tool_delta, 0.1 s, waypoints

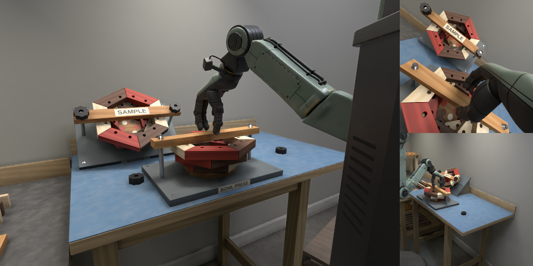R 28 130 669, -2 100 0, -49 -1 87, 54, tips 19 19 149, 30 92 150, 8 93 150, -13 49 75. Base. Camera 281, 0 22 98, 100 1 0

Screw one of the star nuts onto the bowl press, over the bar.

R523505491501499500501t501500500m500500500r500500503 B500500500
